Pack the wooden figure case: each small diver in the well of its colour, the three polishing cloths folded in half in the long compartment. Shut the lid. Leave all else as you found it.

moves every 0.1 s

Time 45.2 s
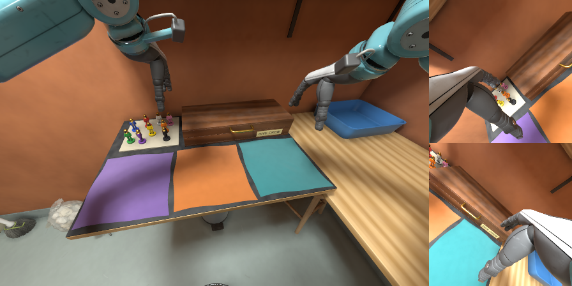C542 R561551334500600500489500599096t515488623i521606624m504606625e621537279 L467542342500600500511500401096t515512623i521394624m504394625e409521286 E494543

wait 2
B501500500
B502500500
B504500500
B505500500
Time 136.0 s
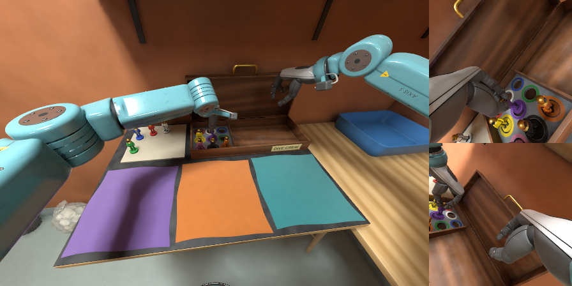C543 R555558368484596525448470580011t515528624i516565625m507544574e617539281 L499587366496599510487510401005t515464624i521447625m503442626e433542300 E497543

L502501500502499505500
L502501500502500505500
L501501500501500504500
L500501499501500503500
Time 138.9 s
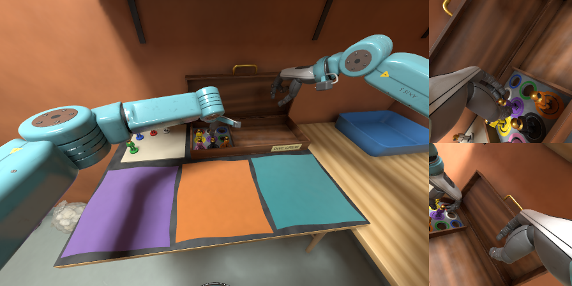C543 R555558368484596525448470580011t515528624i516565625m507544574e617539281 L499591366489599513486512402028t515475624i522432625m504431625e437543300 E497543

L499485500499500499500
L495477499498500496500
L488475498498500493500
L476480496498500492500e468492496
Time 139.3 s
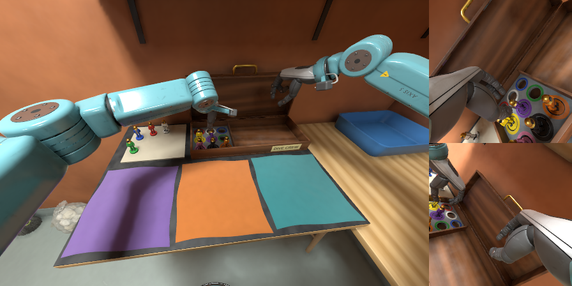C543 R555558368484596525448470580011t515528624i516565625m507544574e617539281 L496582365496599511487510401028t515475624i522432625m504431625e432540299 E497543

L467488494497500493500e460495493
L461495493498500496500e459499491
L460499493e462502489
L460500492e464501487
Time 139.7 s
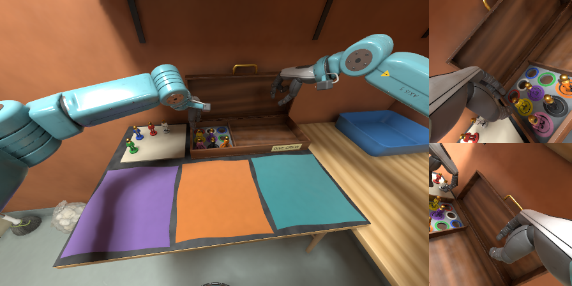C543 R555558368484596525448470580011t515528624i516565625m507544574e617539281 L480579362501600509487509401028t515475624i522432625m504431625e416539296 E497543

L460500492
L460500492
L460499492
L460499492
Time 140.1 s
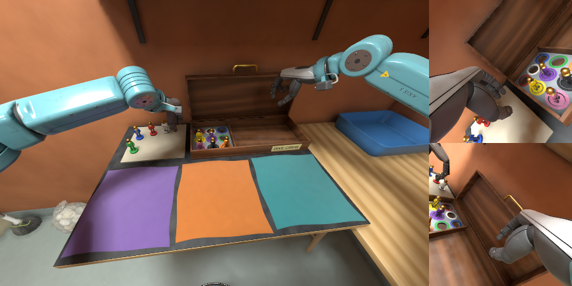C543 R555558368484596525448470580011t515528624i516565625m507544574e617539281 L463579359501600509487509401028t515475624i522432625m504431625e402540289 E497543

L460500492
L460500492e471499478
L460500492e473498477
L459500492e474499476
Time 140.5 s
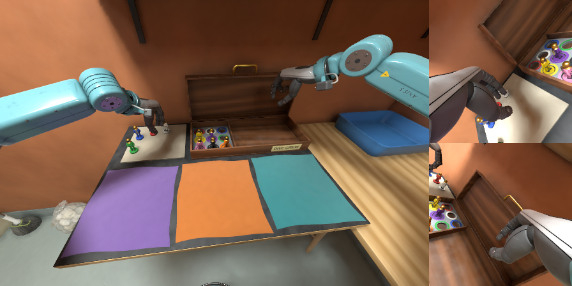C543 R555558368484596525448470580011t515528624i516565625m507544574e617539281 L447579356501600509487509401028t515475624i522432625m504431625e389541280 E497543

L460500492
L460500492
L460500492
R500500500 L461504492
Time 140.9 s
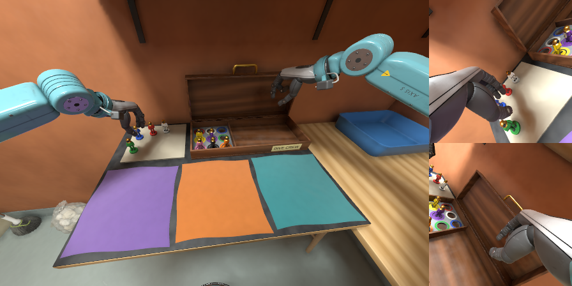C543 R555557368484596525448470580011t515528624i516565625m507544574e617539281 L430579352501600509487509401028t515475624i522432625m504431625e380541269 E497543

L465509493
L475512495
L485513497
L493513499
